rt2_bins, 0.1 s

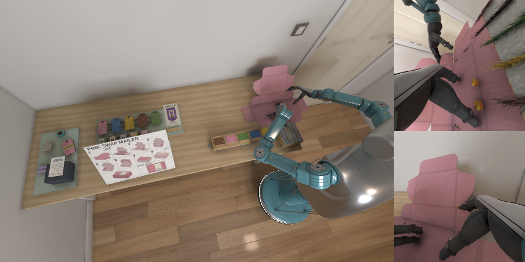R 650 -79 47, 7 76 -64, 100 -9 0, 96, tips 15 -12 123, 23 105 124, 4 106 126. L 595 84 16, 40 16 -90, -45 89 -4, 96, tips 15 10 124, 21 -98 126, 4 -106 125. Base. Camera 136 857 1151, 38 -15 -91, -32 -95 2

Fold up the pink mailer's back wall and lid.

0 128 125 129 128 128 128 0 128 133 129 128 128 128 128 123 128 128 128 128 128 128 128 36 128 128 128 128 128 128 128 128 128 128 128 128
